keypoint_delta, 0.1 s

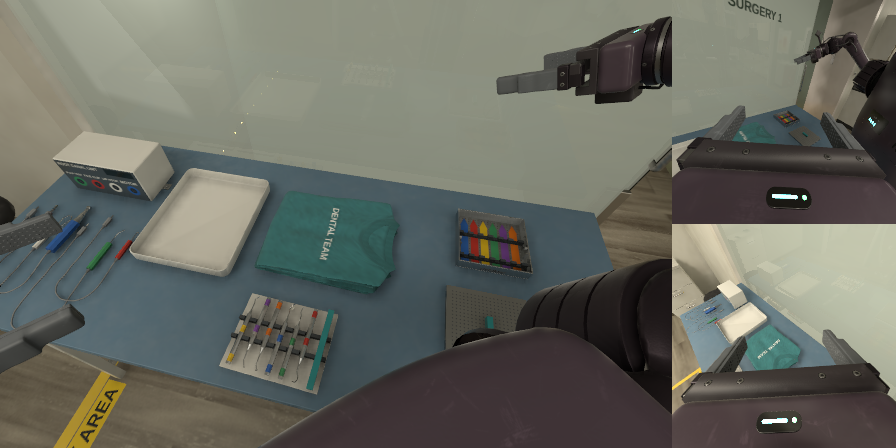R 264 219 434, -56 50 66, 78 5 63, 110. L -241 239 141, 80 7 60, 60 -7 -79, 110. Base. Camera 1609, 0 78 62, 100 0 0

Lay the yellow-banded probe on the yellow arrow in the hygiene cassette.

R495502503500502499500500499 L499500500500500499500500499 B500500500
